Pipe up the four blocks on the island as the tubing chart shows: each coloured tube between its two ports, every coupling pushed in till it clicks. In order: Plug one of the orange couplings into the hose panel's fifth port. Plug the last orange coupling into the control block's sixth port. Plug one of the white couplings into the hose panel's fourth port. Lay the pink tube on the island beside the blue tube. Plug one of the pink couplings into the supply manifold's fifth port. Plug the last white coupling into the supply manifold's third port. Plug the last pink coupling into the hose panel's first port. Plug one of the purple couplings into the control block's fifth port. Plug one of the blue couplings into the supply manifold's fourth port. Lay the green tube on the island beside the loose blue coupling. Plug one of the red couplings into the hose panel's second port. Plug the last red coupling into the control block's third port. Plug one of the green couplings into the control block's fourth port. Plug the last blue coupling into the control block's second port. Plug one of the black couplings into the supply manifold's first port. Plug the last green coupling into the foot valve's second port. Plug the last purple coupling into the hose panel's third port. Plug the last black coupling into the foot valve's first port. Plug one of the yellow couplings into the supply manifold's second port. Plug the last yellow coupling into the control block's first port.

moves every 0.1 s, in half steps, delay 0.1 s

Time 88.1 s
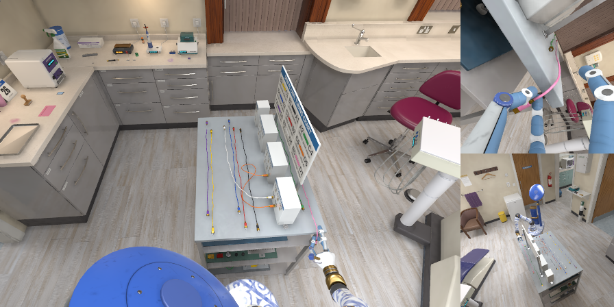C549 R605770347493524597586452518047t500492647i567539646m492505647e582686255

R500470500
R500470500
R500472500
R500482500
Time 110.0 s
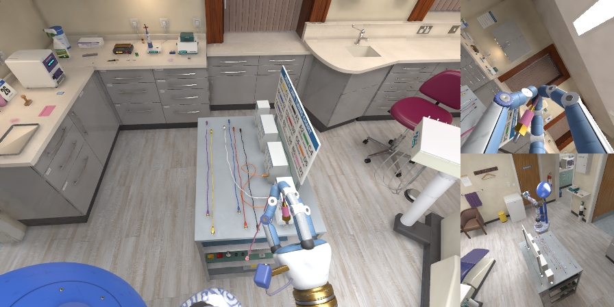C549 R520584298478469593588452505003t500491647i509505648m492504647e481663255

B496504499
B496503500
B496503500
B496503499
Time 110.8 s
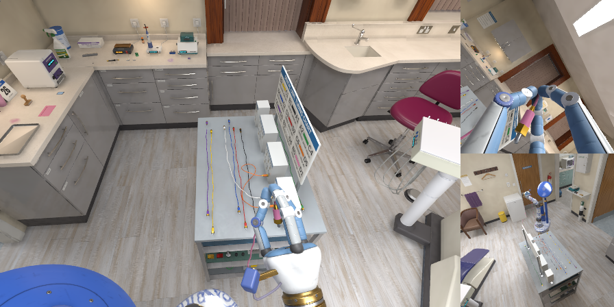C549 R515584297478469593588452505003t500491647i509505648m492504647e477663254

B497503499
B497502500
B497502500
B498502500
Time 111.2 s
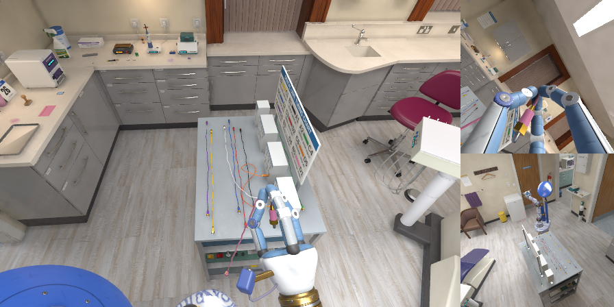C549 R514584297479469593588452505003t500491647i509505648m492504647e475663254

B498502499
hold
B499501500
hold
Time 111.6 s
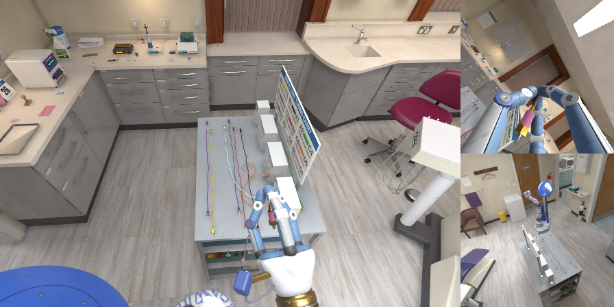C549 R513584296479469593588452504003t500491647i509505648m492504647e474663253

B499501500
hold
hold
hold
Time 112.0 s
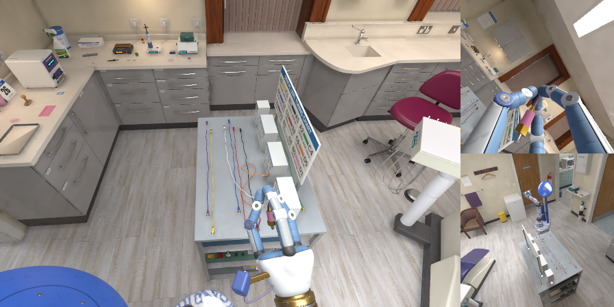C549 R513584296479469593588452504003t500491647i509505648m492504647e474663253

B499500500
hold
B499501500
B499502500
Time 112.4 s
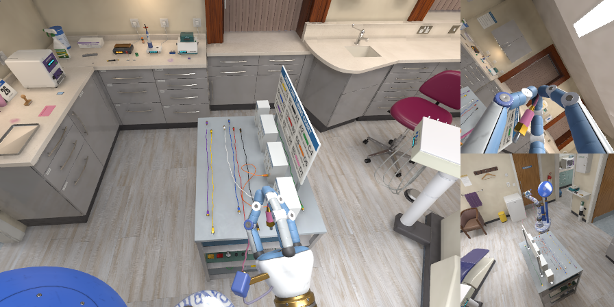C549 R512584296479469593588452504003t500491647i509505648m492504647e474663253

B498502499
B498502499
B497502500
B497503500
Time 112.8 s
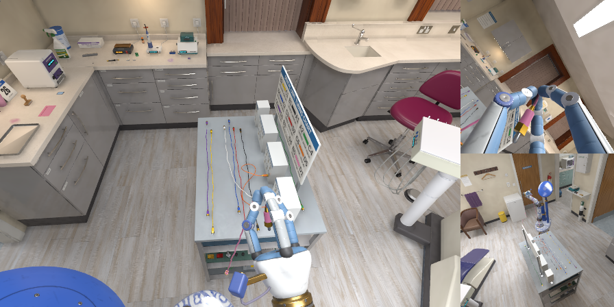C549 R512584296479469593588452504003t500491647i509505648m492504647e473663253

B497503500
B497503499
B497503499
B497503500
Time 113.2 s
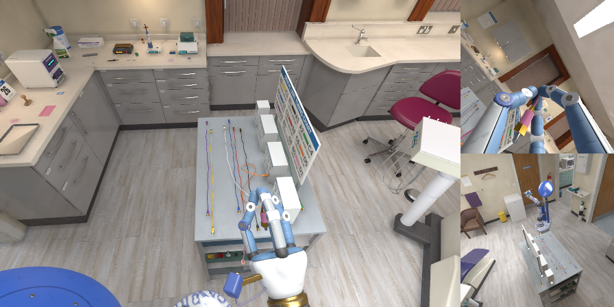C549 R510584296479469593588453504003t500491647i509505648m492504647e471663253

B496503500
B496503499
B496503499
B496504499
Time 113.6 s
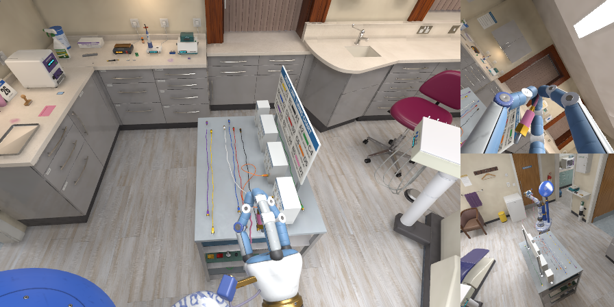C549 R508584295479469593588452504003t500491647i509505648m492504647e469663252

B496504499
B496504500
B496503500
B496504499
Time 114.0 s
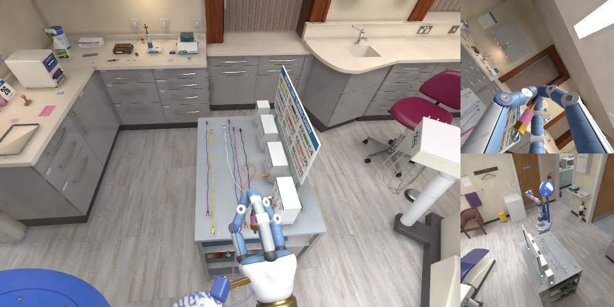C549 R506584295479469593588453504003t500491647i509505648m492504647e467663252

B496504499
B496504500
B496503500
B496503499
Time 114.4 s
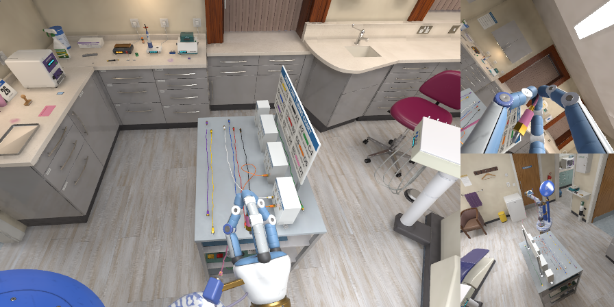C549 R503584294479469593588452504003t500491647i509505648m492504647e464663251

B496503499
B496503499
B497503500
B497503500
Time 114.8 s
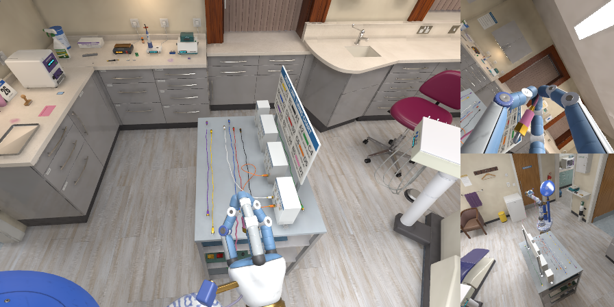C549 R501584293480469593588452504003t500491647i509505648m492504647e462663251

B497503500
B497503499
B498502499
B498502500
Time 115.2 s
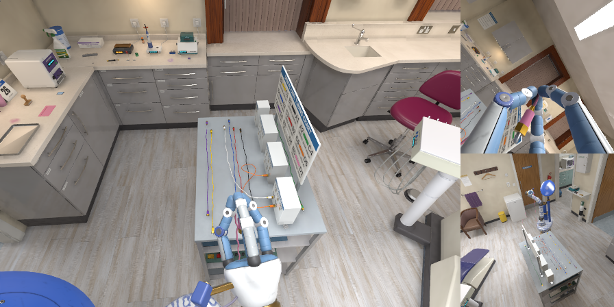C549 R500584293480469593588452503003t500491647i509505648m492504647e461663250

B498502500
hold
B499501500
hold
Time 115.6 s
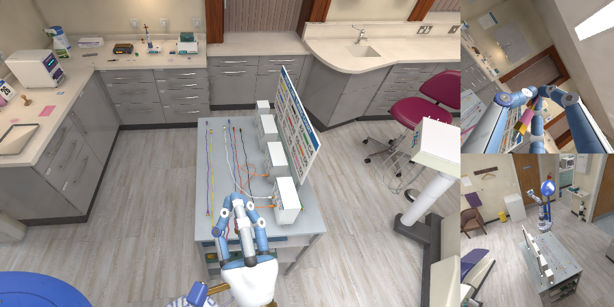C549 R499584293480469593588452503003t500491647i509505648m492504647e460663250

B499501500
hold
hold
hold
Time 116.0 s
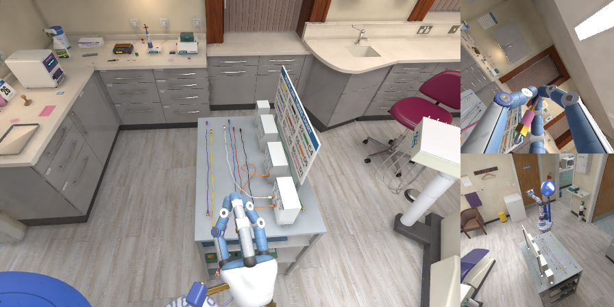C549 R499584293480469593588452503003t500491647i509505648m492504647e459663250

B499500500
hold
B499501499
B498502499
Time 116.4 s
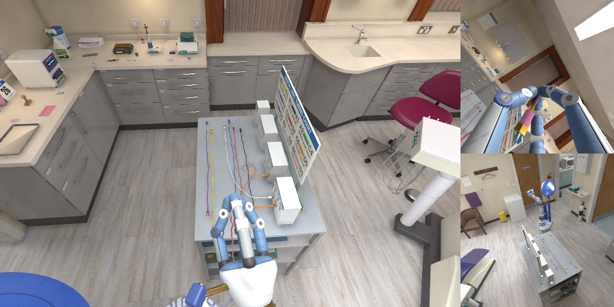C549 R498584293480469593588452503003t500491647i509505648m492504647e459663250

hold
B498502500
B498502500
B497503500
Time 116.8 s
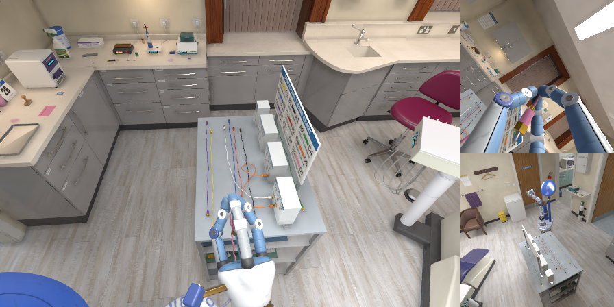C549 R498584293480469593588453503003t500491647i509505648m492504647e458663250

B497503500
B497503499
B497503499
B496503499
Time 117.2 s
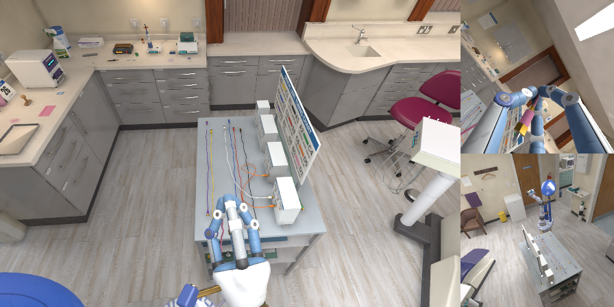C549 R496584292480469593588453503003t500491647i509505648m492504647e456663250

B496503500
B496503500
B497503499
B496504499
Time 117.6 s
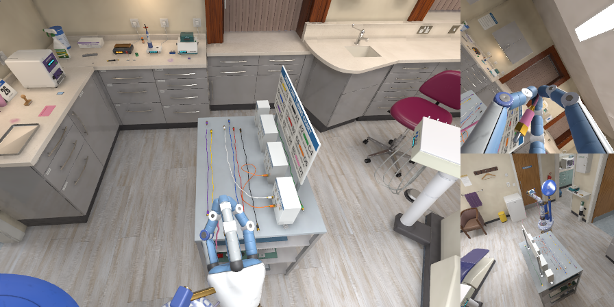C549 R494584292480469593588452503003t500491647i509505648m492504647e454663249

B496504500
B496504500
B496503499
B496503499
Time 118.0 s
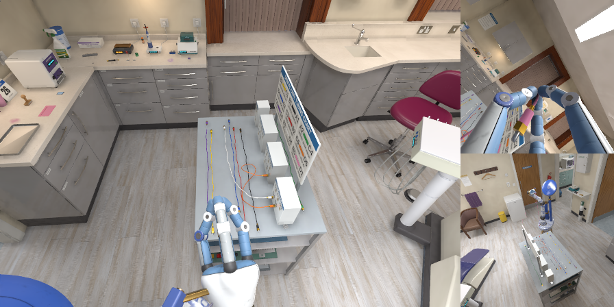C549 R491584291480469593588452503003t500491647i509505648m492504647e452663248

B496504499
B496504499
B496504500
B496503500
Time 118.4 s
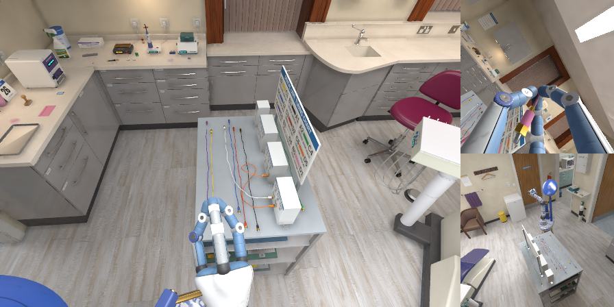C549 R489584290481469593588452503003t500491647i509505648m492504647e449663248

B496503499
B496503499
B497503500
B497503500
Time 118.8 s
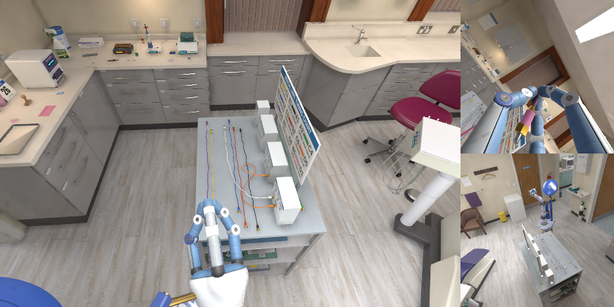C549 R487584290481469593588452503003t500491647i509505648m492504647e448663248

B497503499
B497503499
B497502500
B497502500
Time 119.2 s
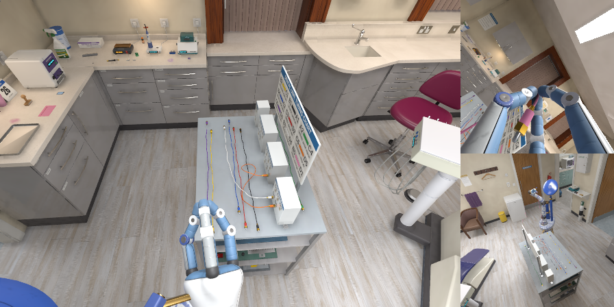C549 R486584290481469593588452502003t500491647i509505648m492504647e446663247

B498502500
B498502500
hold
B499501499
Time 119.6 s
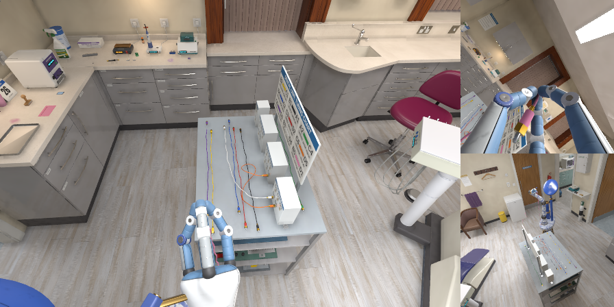C549 R485584289481469593588453502003t500491647i509505648m492504647e445663247

hold
hold
B500500500
B499501500
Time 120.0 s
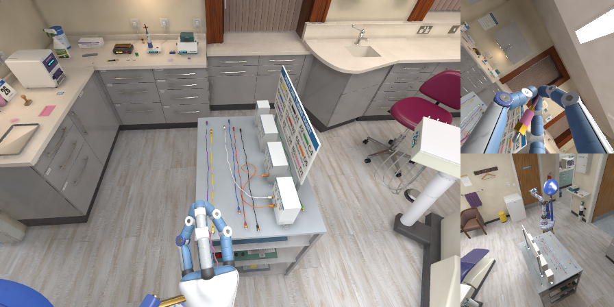C549 R485584289481469593588452502003t500491647i509505648m492504647e444663247

hold
B498502500
B497502500
B497503500
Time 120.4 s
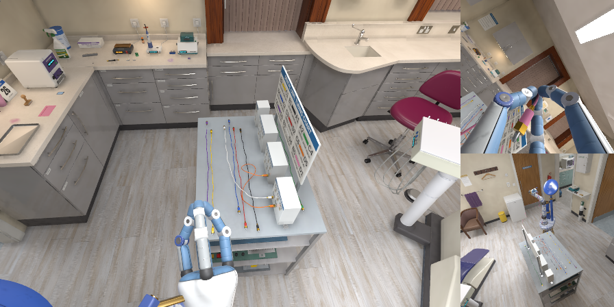C549 R484584289481469593588453502003t500491647i509505648m492504647e444663247

B497503499
B496503499
B496503500
B497503500
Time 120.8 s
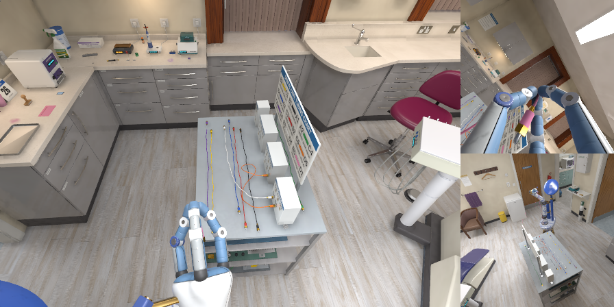C549 R481584288481469593588452502003t500491647i509505648m492504647e441663246

hold
hold
B500501499
B499504498
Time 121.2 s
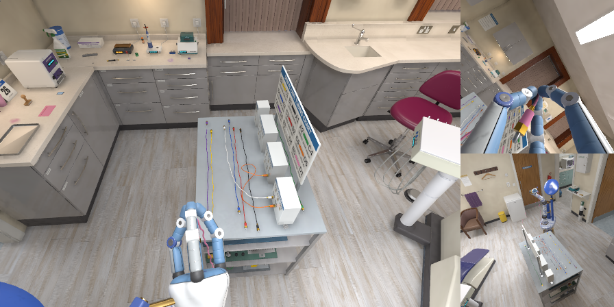C549 R481584288481469593588453502003t500491647i509505648m492504647e441663246

B499506498
B500505498
hold
hold
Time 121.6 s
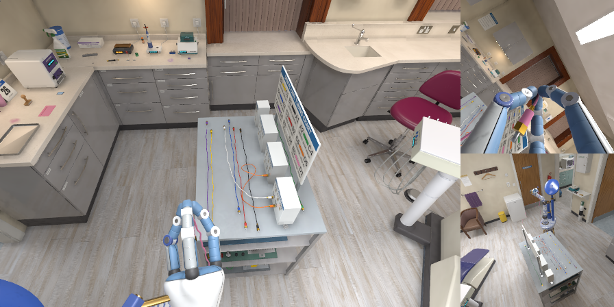C549 R480584289482469593588452502003t500491647i509505648m492504647e439663247

B499500500
B499501500
B500502499
hold
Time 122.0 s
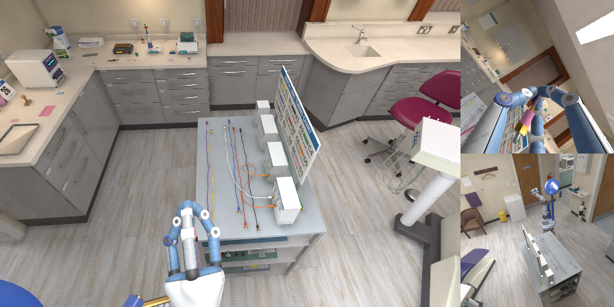C549 R479584289482469593588452502003t500491647i509505648m492504647e439663247

B500502499
B500503499
B500503499
B500503499
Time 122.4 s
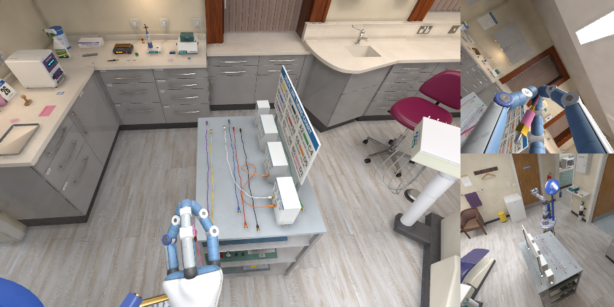C549 R479584290482469594588452501003t500491647i509505648m492504647e438663248

B499503498
B499504498
B500504498
B500504498
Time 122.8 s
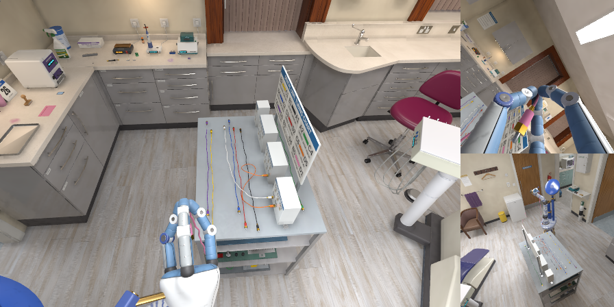C549 R478584290483469594588452501003t500491647i509505648m492504647e437663249

B499504498
B499505498
B500505498
B500505498
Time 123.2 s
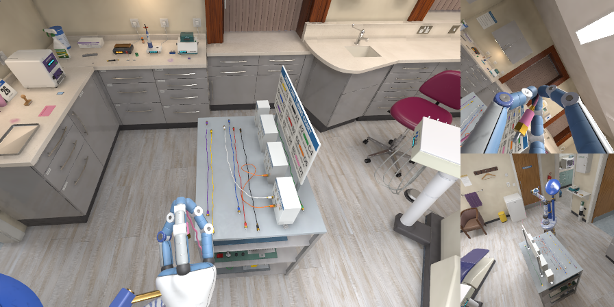C549 R476584291483469594588452500003t500491647i509505648m492504647e435663250

B499505498
B499505498
B500506498
B500506498
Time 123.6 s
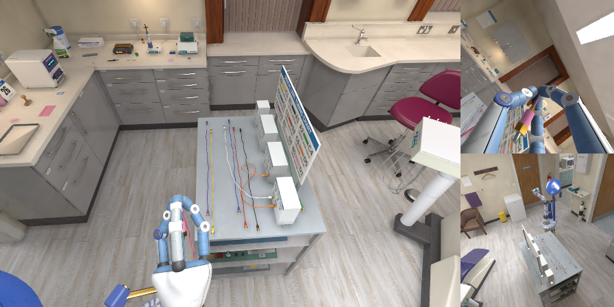C549 R475584292484469594588452500003t500491647i509505648m492504647e434663251

B499505497
B499505497
B500506498
B500506498
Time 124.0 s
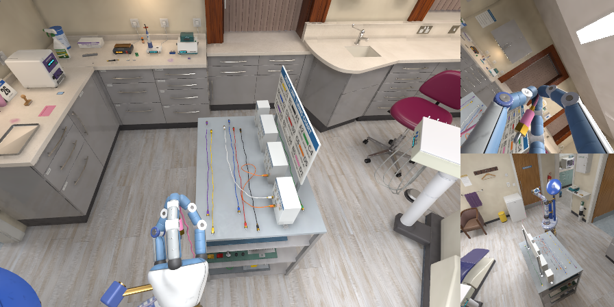C549 R474584293484469594588453499003t500491647i509505648m492504647e432663252

B499506497
B499505497
B500505498
B500505498
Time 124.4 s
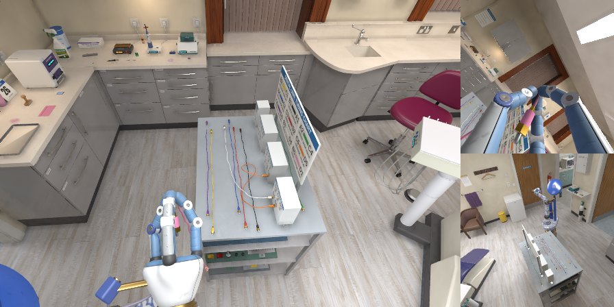C549 R472584294485469594588452498003t500491647i509505648m492504647e430663253

B500505498
B499505498
B499505498
B500504498
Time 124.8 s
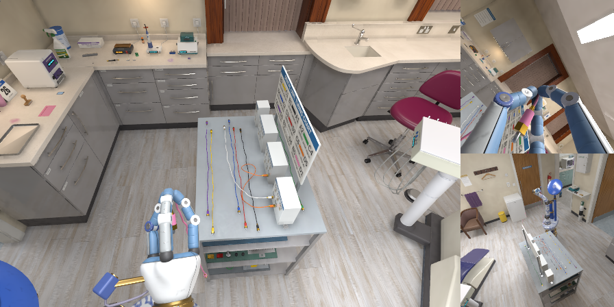C549 R471584295486469594588453498003t500491647i509505648m492504647e429663255

B500504498
B500504498
B499504499
B499503499
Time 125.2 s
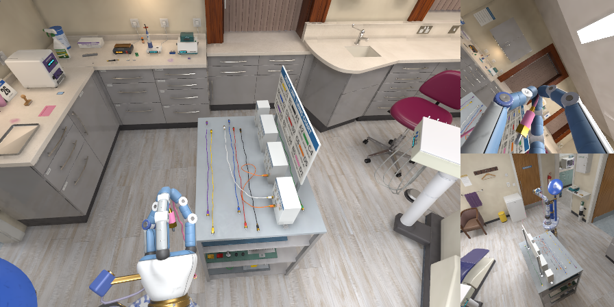C549 R469584296486469594588452497003t500491647i509505648m492504647e427663256

B500503499
B500503499
B500502499
B500502499
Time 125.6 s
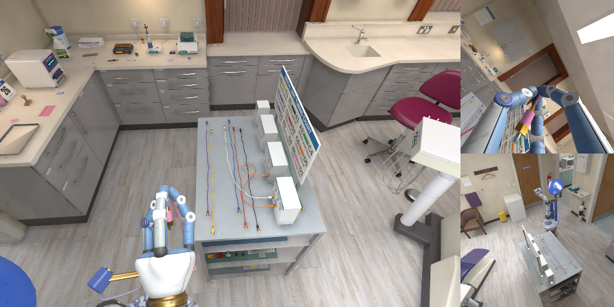C549 R468584297486469594588452497003t500491647i509505648m492504647e426663256

hold
hold
B500501499
hold
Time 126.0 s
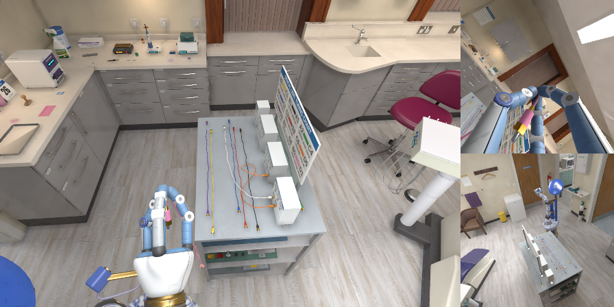C549 R468584296487469594588452497003t500491647i509505648m492504647e426663257

hold
B499503499
B499505498
B499506497
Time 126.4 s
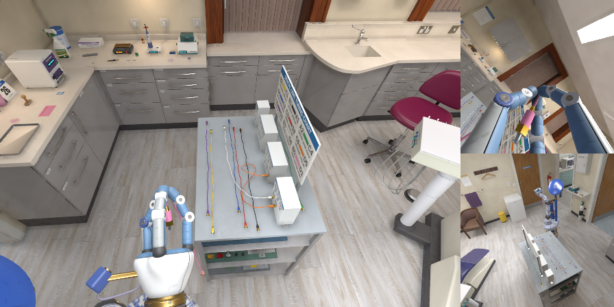C549 R468584297487469594588453497003t500491647i509505648m492504647e425663257

B500504498
hold
hold
hold
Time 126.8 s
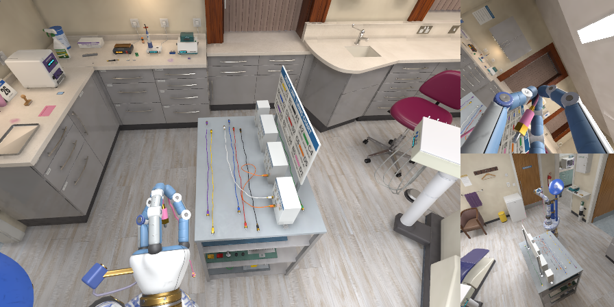C549 R467584298487469594588452496003t500491647i509505648m492504647e424663258

B500501500
B500502499
B500503499
hold
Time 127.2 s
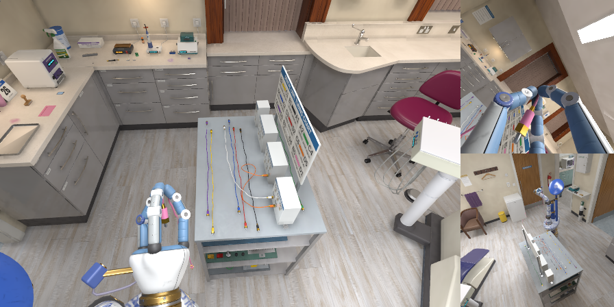C549 R466584298488469594588452496003t500491647i509505648m492504647e423663258

B499502499
B499503498
B500504498
B500504499
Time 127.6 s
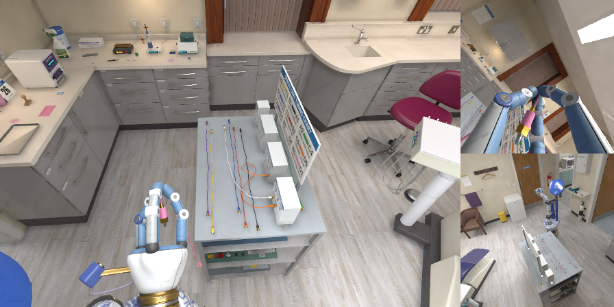C549 R465584298488469594588452496003t500491647i509505648m492504647e423663259

B500503499
B500503498
B499504498
B499505498
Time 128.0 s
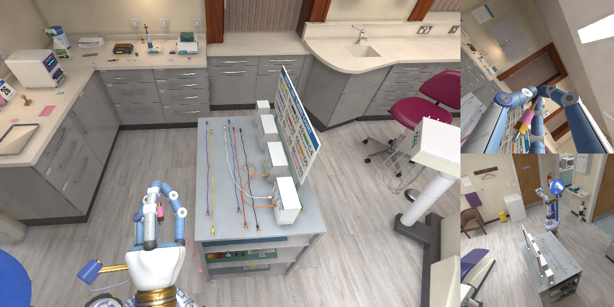C549 R465584299488469594588453495003t500491647i509505648m492504647e422663260

B500505498
B500505498
B499505498
B499505498
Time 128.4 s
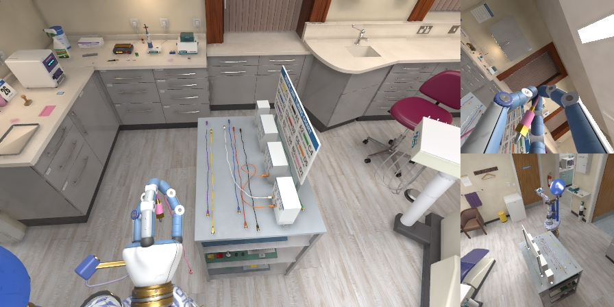C549 R463584300489469595588453495003t500491647i509505648m492504647e420663261

B500505497
B500506497
B499506498
B499506498
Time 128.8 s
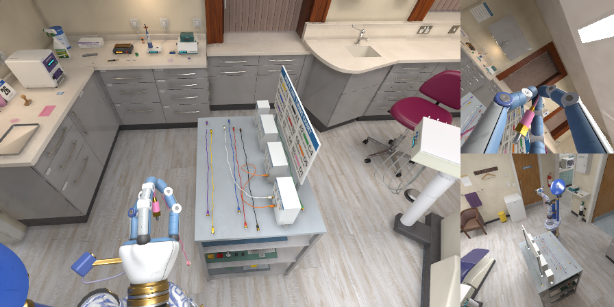C549 R462584301490469595588453494003t500491647i509505648m492504647e418663262

B500505497
B500505497
B499506498
B499506498
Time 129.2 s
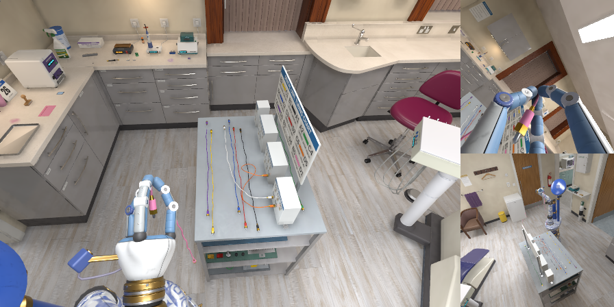C549 R461584302490469595588453494003t500491647i509505648m492504647e417663264

B500505498
B500505498
B499505498
B499505498
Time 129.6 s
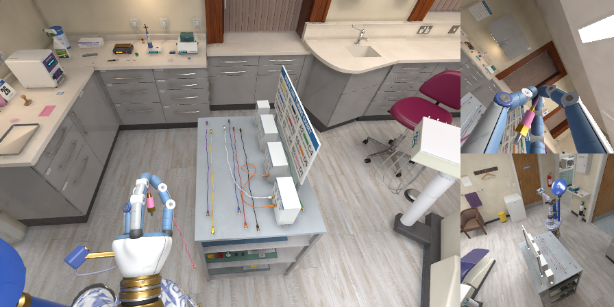C549 R459584303491469595588453493003t500491647i509505648m492504647e415663265

B500505498
B500505498
B500504498
B499504498
